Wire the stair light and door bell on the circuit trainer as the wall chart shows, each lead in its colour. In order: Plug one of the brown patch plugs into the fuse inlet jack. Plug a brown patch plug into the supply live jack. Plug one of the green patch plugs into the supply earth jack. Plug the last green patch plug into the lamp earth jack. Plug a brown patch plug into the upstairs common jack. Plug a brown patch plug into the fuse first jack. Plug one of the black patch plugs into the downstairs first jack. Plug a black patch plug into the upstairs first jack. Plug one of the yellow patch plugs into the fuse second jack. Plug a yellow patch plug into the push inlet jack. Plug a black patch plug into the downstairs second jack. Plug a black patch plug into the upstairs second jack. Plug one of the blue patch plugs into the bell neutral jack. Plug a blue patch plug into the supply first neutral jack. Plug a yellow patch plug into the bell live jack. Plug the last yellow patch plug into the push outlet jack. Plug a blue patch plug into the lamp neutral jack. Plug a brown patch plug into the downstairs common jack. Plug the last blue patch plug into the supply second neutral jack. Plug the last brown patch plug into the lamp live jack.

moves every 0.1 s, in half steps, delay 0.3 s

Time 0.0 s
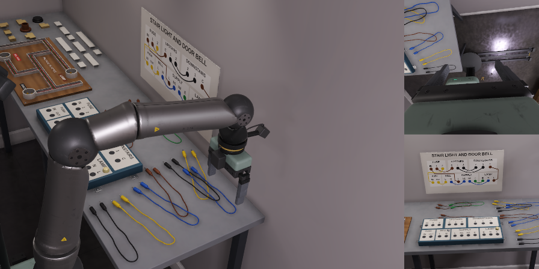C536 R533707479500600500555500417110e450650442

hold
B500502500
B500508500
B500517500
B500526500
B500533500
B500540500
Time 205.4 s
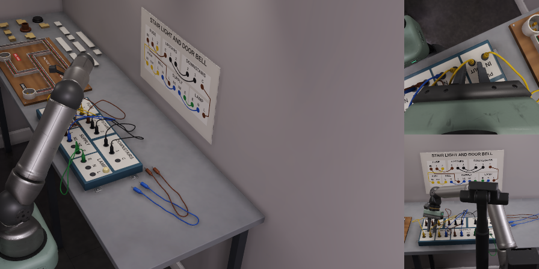C536 R379772651449586490480500598026e412704567

R524456473498548488500
R524458469496550488500
R530460465495552485500
R533464462495552487500
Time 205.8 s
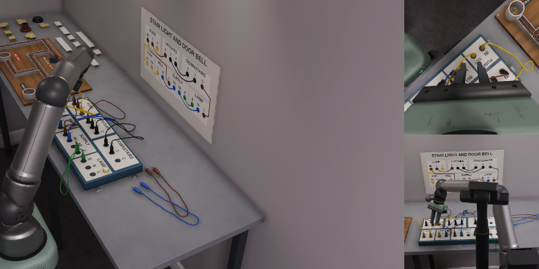C536 R385760647458590508519500598026e403693553

R536468456493554486500
R540470452490560487500
R544472447488564488500
R547478444485566489500
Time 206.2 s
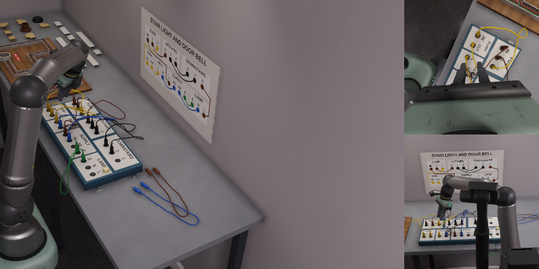C536 R392753639471594518552500585026e389687539

R547482444483566489500
R550484443482566490500
R550488443483566495500
R550490443482566497500
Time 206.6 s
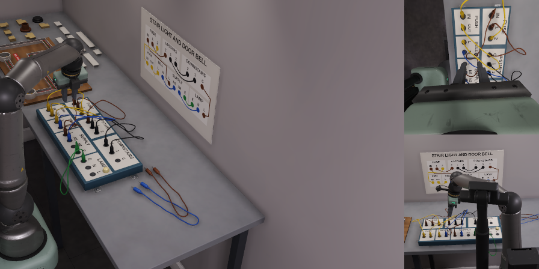C536 R403746626491598518590500544026e379685530

R552492444481566499500
R551494445484568502500
R551496445488568502500
R551498445493568501500
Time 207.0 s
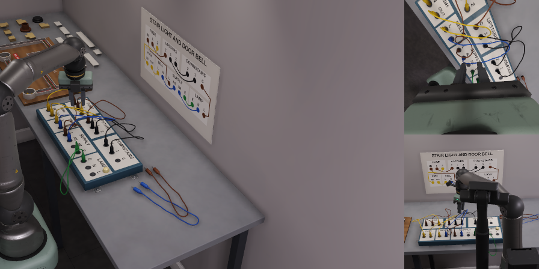C536 R413744615500600508600500501026e376685528

R553500446497570501500
R555500447498570499500
R553500446498568499500
R555502447496568505500
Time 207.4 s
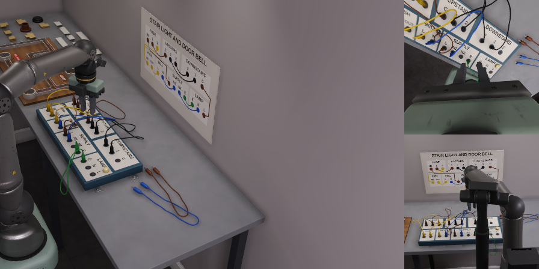C536 R426744601500600501583501444026e375685526

R554502449493566512500
R552504453492564518500
R551504452493564523500
R551506452494564526500
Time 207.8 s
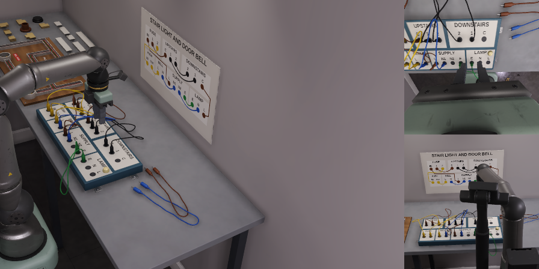C536 R436744591497600499550500413026e377685526

R552510454497564527500
R552512454502562527500
R552512454504562526500
R548516457507560525500
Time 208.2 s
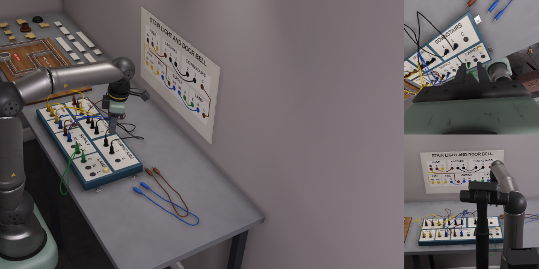C536 R448745580478598500502500400026e388686528

R548520457510558524500
R551524456513546525500
R552532453517530527500
R556544450519514527500
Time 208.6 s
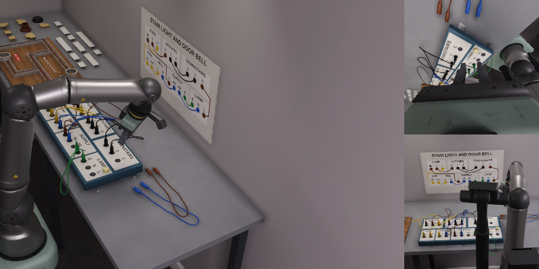C536 R460749569462590521451500413026e397687527

R554556449521504526500e595534475
R547570455521500528500
R537578463523500529500
R524576478520500526500
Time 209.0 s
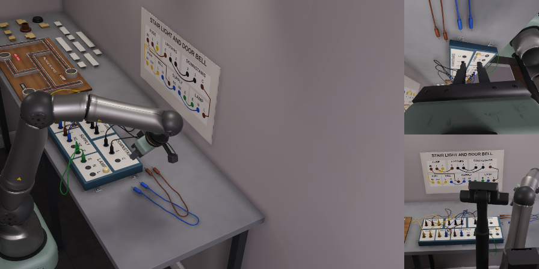C536 R471756560451578538439500421026e415693524

R512568486518500520500
R505550493512500514500
R503530499505500509500
R500514500503500503500
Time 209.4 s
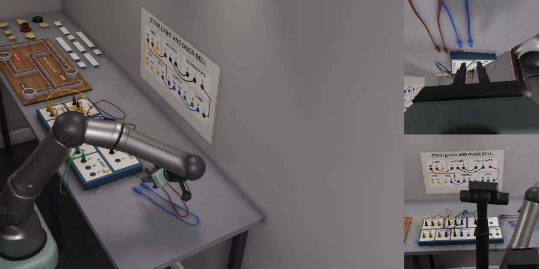C536 R478774552435558550439500421026e434703519

hold
hold
hold
R493504506
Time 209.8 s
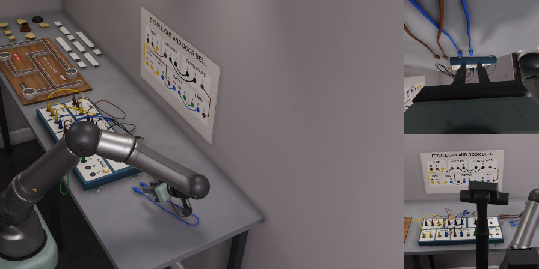C536 R478779552433553552439501421026e437706518

R483512515
R470522524
R462530529
R468534525
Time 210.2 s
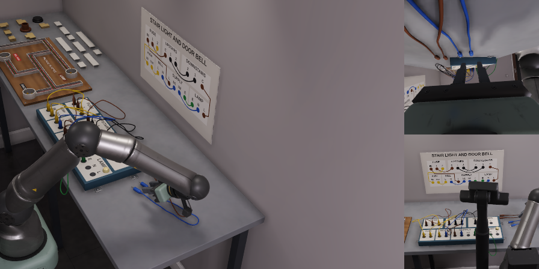C536 R477780554433554552439501421026e436705518

R482534516
R492524508
R497512501
hold
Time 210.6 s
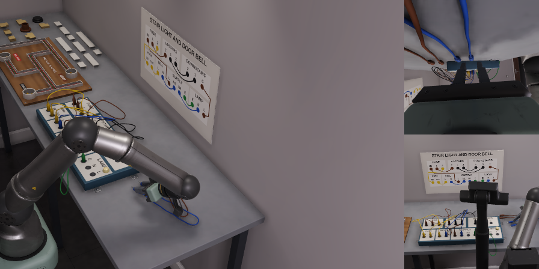C536 R470787559433554552439501421026e435704520

hold
R500500500499500502474
hold
R500500500500500500500
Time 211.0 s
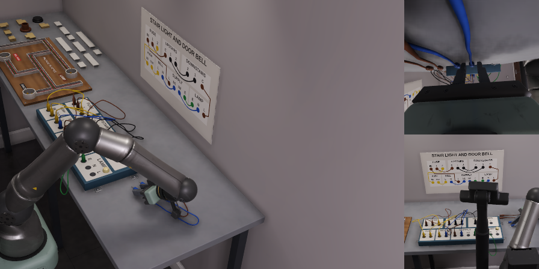C536 R470788559433554552439501421026e436705520

hold
hold
hold
R500488500497504497500
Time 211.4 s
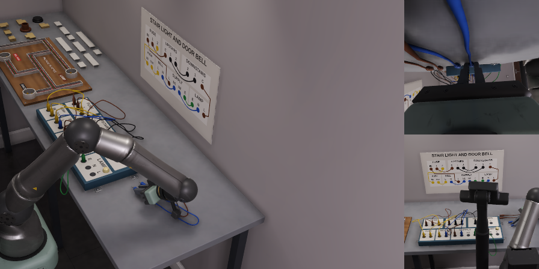C536 R470788559433553551439500421012e436705520

R499474502493508491500
R497460503487518484500
R494452504479526478500
R489446506472530473500
R484446508470534474500
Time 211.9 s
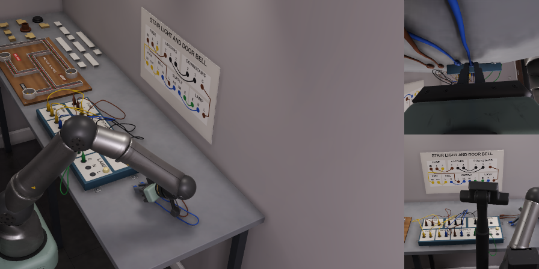C536 R470785559438558553435500424012e428699521

R476448511467534475500
R470452514466534477500
R463460517465534479500
R456468518462534482500
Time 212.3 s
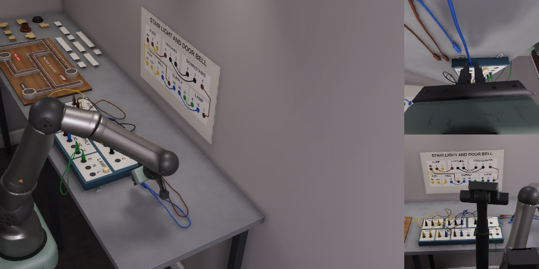C536 R467773561464579550419500442012e402688524

R449478522460534486500
R448488521460534487500
R445494523459534489500
R443498522459536494500
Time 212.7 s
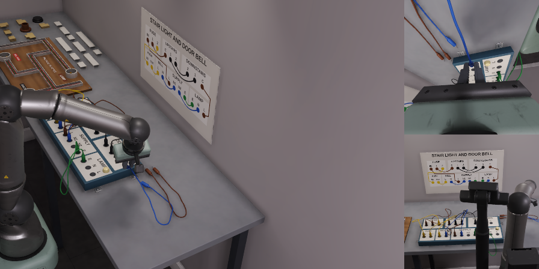C536 R456764565490595528405500468012e378685524

R443502522458536496500
R445504523458536497500
R443506522458536502500
R444510520459536505500
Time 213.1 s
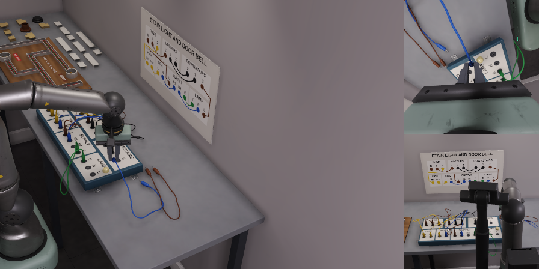C536 R445764569500600502400500491012e369686524

R446516521458536506500
R448522520459534509500
R460528513465530511500
R475530509475524509500
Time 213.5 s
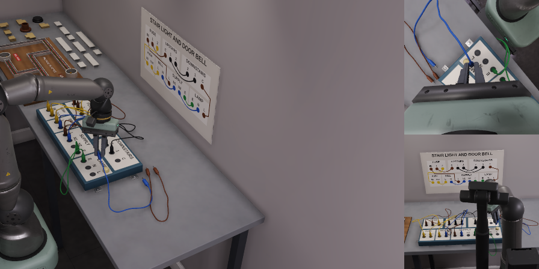C536 R431766575493594467402500521012e379685528

R488522504487514505500
R496512500495506502500
hold
hold
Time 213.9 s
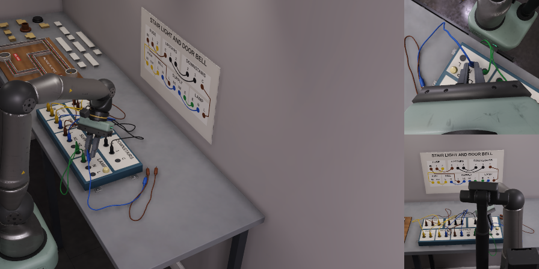C536 R425772577481585452407500537012e393687534

R500500500
hold
hold
hold
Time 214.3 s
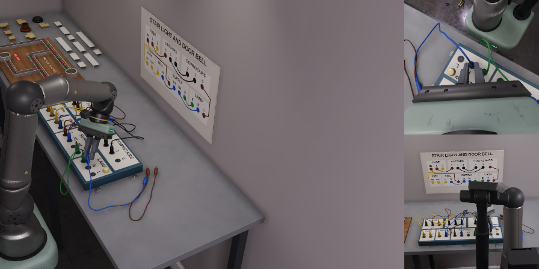C536 R425772577480585451408500538012e394687534

R500506500e496500505
R500512500e497502507
R500516500e500502506
R500516500e501502507
R500516500e501500507
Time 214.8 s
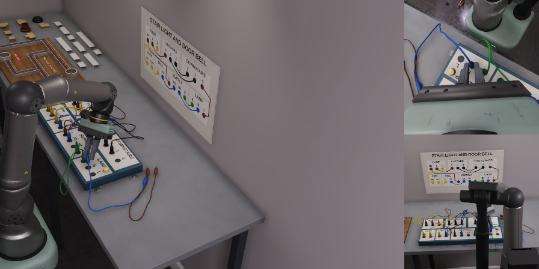C536 R425773577480585451408500538012e394687535

R500518500e503500508
R500526500e503502508
R500528500e504504510
R500526500
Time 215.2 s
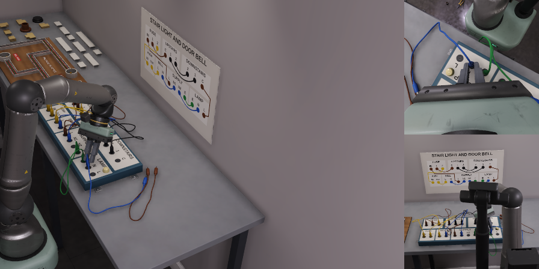C536 R425777577480585451408500538012e394688537

hold
R500512500
R500504500
R500502500
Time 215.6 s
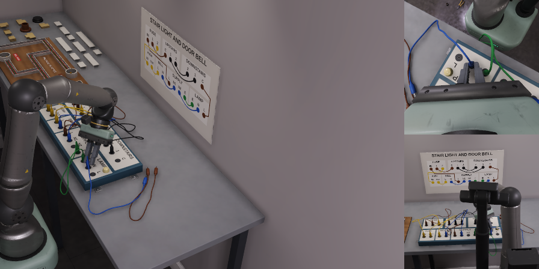C536 R425779577480584450408500538012e395688538

hold
hold
R500502500502500501514
hold
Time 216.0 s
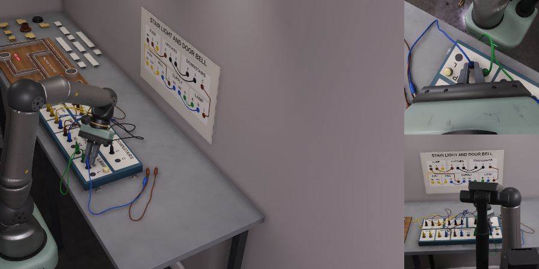C536 R425779577480584450408500538012e394688538

hold
hold
R502496505
R507488514
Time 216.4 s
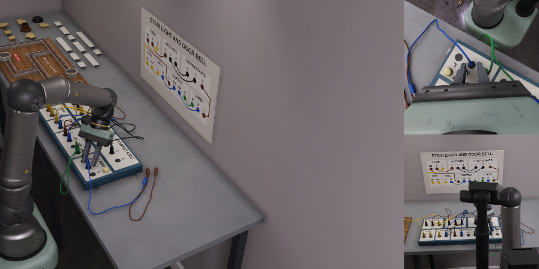C536 R425779577480585451408500538026e394688538

R515474517505498498500
R524456515514496493500
R533450505526492489500
R540458493535488489500
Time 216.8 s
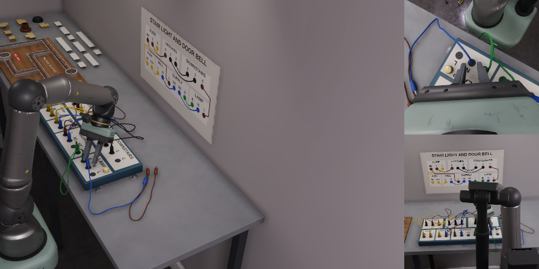C536 R427774580481586453407500537026e394688538

R549466486540486487500
R560476486547484487500
R567484485551484487500
R573488487554484486500
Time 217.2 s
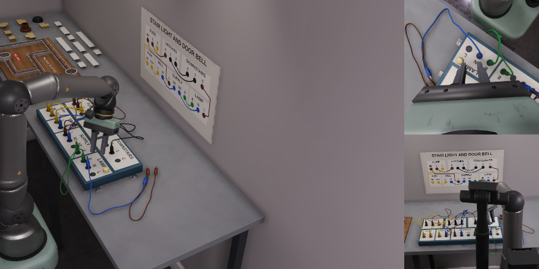C536 R437766578493597478404499528026e383686529

R574494490553482487500
R575498492551482491500
R572502493552482494500
R570506493552482494500
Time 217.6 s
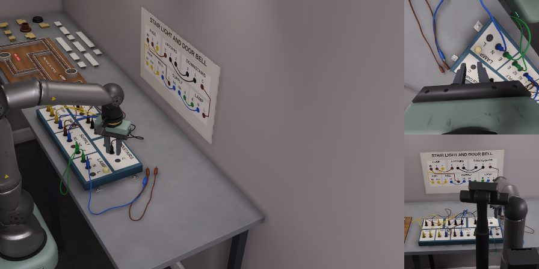C536 R453764576502598518401499515026e375685523

R566514493552484496500
R561522493551484497500
R552532496548484499500
R542542498546486500500
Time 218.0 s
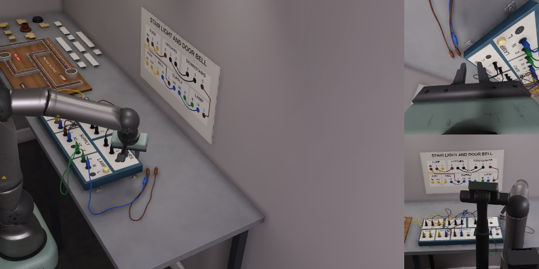C536 R467765574501586551400499504026e383685524

R529544497541488500500
R516542498536488502500
R507532499527492503500
R504520500515496500500
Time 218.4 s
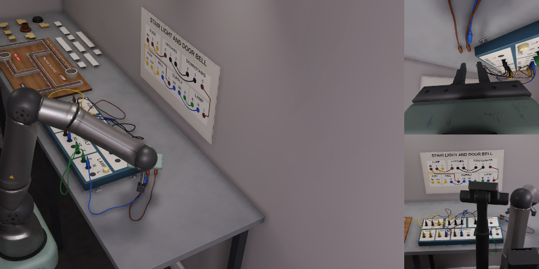C536 R477774573494562579400500492026e402688526

R499508502507498499500
R499504502
hold
hold
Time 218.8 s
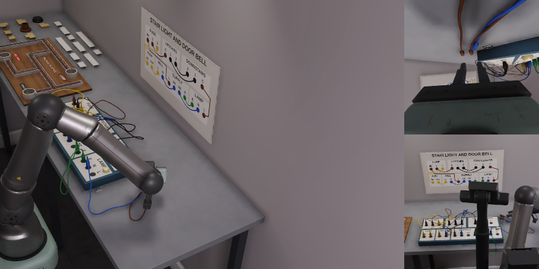C536 R477778573491553585401500489026e412691526

R499500513500498500494
R497498527
R497498542
R497500549497500501500
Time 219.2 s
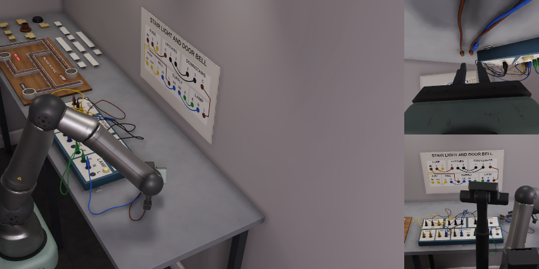C536 R477778575490552585401500488020e412692527

R498512536
R499524513
R499530502
R497528501
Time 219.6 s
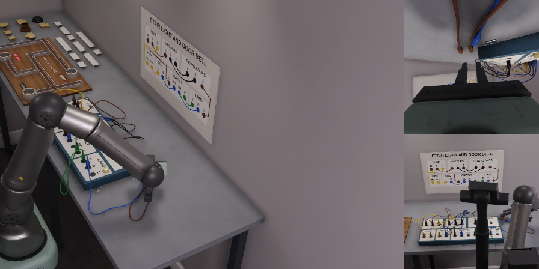C536 R477779583490554584401500488020e412692529

R497528501
R499526502
R500518500
R500510500
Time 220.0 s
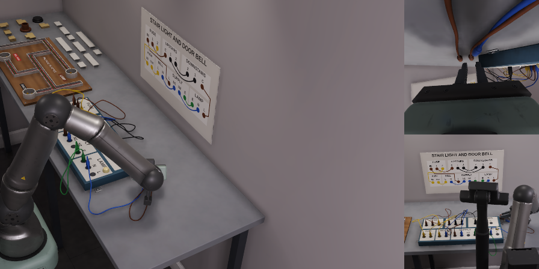C536 R476786583490553584401500488020e416693530

hold
R500502500
R500500500500500500480
R500500500
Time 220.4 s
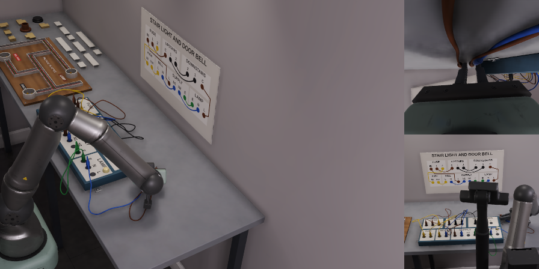C536 R476788583490553584401500488020e417694530

hold
hold
hold
hold
